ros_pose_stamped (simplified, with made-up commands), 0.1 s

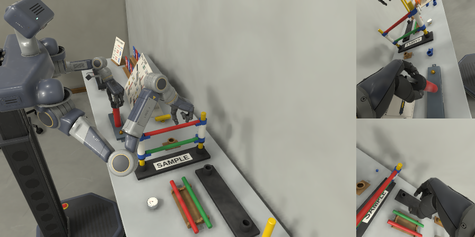R 541 -271 344, 0 0 -100, 100 -1 0, 17, tips 15 24 124, 15 70 125, 6 44 74, -10 40 66, -22 39 59. L 343 219 176, -1 1 -100, -49 87 1, 42, tips 15 -17 124, 24 -74 125, 6 -74 125, -10 -40 62, -21 -39 56. Base. Camera 173 -1098 1012, 31 75 -59, 93 -37 2
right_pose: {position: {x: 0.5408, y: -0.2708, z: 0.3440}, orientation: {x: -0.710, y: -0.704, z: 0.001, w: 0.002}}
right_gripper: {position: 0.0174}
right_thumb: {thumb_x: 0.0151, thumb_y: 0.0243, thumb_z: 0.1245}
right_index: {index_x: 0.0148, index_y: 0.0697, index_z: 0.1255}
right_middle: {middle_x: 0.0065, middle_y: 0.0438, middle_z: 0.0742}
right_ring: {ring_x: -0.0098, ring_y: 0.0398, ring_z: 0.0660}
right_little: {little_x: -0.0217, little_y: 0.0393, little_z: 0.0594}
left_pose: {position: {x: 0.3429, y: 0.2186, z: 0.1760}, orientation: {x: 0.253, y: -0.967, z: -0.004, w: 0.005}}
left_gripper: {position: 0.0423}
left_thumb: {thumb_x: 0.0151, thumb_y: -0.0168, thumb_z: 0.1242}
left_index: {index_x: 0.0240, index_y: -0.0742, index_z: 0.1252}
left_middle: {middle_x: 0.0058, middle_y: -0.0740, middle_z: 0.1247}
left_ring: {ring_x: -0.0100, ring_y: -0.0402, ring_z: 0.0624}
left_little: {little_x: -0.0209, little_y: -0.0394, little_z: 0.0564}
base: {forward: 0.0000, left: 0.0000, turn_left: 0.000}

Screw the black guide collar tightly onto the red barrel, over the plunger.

right_pose: {position: {x: 0.5412, y: -0.2706, z: 0.3437}, orientation: {x: -0.710, y: -0.704, z: 0.001, w: 0.002}}
right_gripper: {position: 0.0169}
right_thumb: {thumb_x: 0.0145, thumb_y: 0.0237, thumb_z: 0.1246}
right_index: {index_x: 0.0146, index_y: 0.0694, index_z: 0.1255}
right_middle: {middle_x: 0.0064, middle_y: 0.0440, middle_z: 0.0743}
right_ring: {ring_x: -0.0099, ring_y: 0.0398, ring_z: 0.0659}
right_little: {little_x: -0.0215, little_y: 0.0390, little_z: 0.0585}
left_pose: {position: {x: 0.3430, y: 0.2181, z: 0.1764}, orientation: {x: 0.090, y: -0.996, z: 0.001, w: 0.003}}
left_gripper: {position: 0.0272}
left_thumb: {thumb_x: 0.0168, thumb_y: -0.0362, thumb_z: 0.1203}
left_index: {index_x: 0.0228, index_y: -0.0632, index_z: 0.1233}
left_middle: {middle_x: 0.0058, middle_y: -0.0640, middle_z: 0.1220}
left_ring: {ring_x: -0.0100, ring_y: -0.0402, ring_z: 0.0594}
left_little: {little_x: -0.0201, little_y: -0.0396, little_z: 0.0551}
base: {forward: -0.0001, left: 0.0001, turn_left: 0.001}
